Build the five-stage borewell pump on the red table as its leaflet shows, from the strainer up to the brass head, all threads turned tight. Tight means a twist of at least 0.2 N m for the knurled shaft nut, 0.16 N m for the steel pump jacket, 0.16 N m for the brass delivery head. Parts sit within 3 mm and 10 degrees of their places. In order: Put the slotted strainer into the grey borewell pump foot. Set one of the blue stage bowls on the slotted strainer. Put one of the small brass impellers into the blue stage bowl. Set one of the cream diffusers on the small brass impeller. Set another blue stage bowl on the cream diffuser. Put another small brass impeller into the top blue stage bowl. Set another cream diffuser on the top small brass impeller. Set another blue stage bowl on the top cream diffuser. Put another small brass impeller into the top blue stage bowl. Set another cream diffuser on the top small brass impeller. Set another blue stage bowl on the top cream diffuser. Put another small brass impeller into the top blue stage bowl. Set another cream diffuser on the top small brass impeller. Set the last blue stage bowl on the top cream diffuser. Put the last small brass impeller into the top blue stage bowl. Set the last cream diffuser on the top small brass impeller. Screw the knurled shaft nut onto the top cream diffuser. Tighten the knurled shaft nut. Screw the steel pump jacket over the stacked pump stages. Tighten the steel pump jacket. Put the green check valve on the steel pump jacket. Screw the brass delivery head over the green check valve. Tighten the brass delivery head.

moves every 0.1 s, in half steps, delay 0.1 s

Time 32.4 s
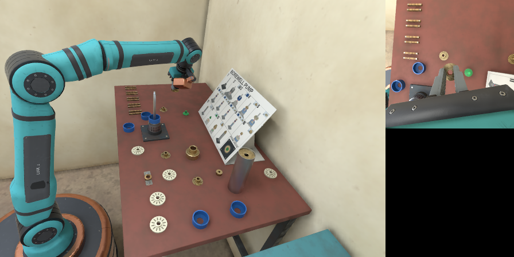C536 R488615493477591535583500556018

R436406363500506500500
R435420359500506500500
R433440356
R434458361498504502500
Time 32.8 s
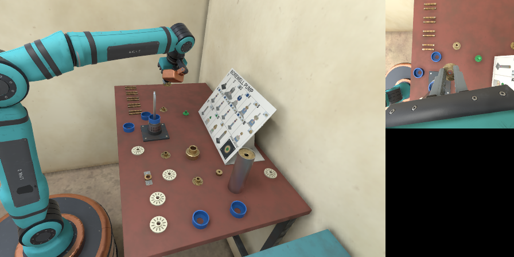C536 R479600473478590537585499553018

R446480384
R460494413498502502500
R476502450
hold
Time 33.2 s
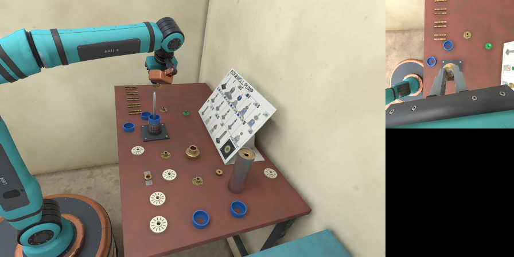C536 R471595453478590537586500551018

hold
hold
hold
R496508499
R496518499
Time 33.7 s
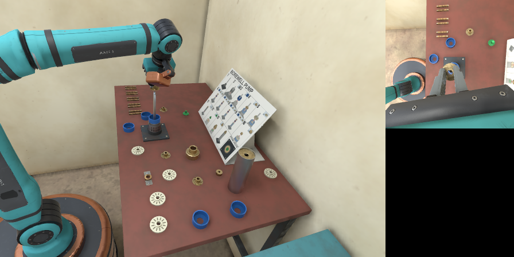C536 R470596450478591536586501551018

R496526499
R498528500
R498528498
R498528498
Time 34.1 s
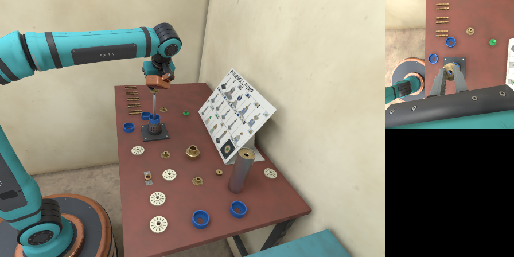C536 R469599451478591536586501551018

R498528498
R497534497
R498548500
R498562500
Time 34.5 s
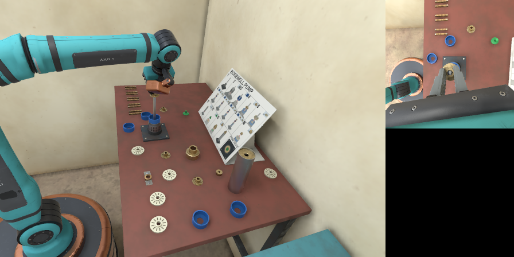C536 R469604451478591536586500551018

R498572500
R498578498
R497580497
R497580497
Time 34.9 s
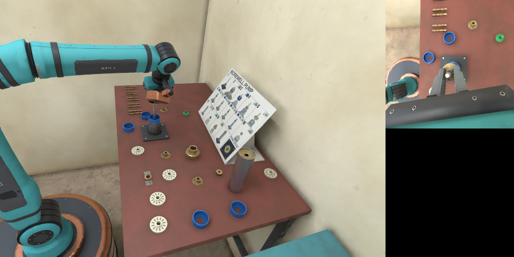C536 R469615451478591536586501551018

R498576498
R498570498
R498556500
R498540500
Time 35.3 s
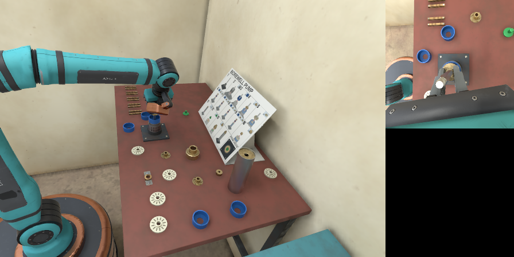C536 R469627451478591536586501551018

R498522500
hold
hold
hold
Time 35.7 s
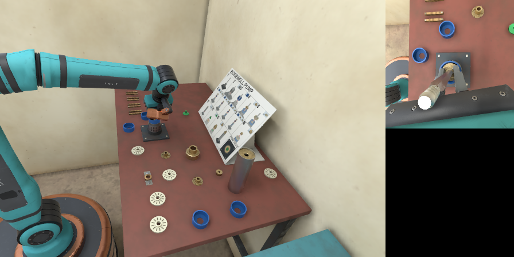C536 R469633451478591536586500551018

hold
R498498498500500498515
hold
hold
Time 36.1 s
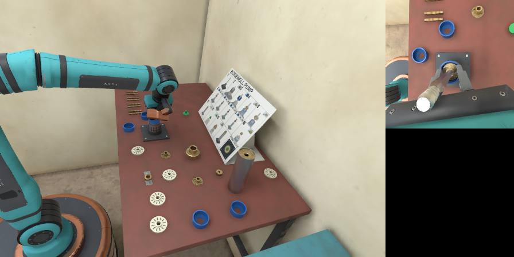C536 R470633451479591536586500551033

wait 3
R499486496
R505474489
R523470460500498500500
R541476427502496500511
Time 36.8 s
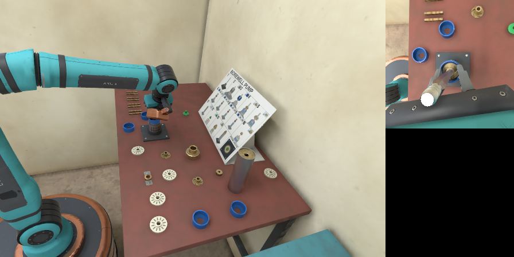C536 R470632450479591536586500551033

R545496389502492502500
R530516365502490502532
R485538362502488500500
R442550375500488500509
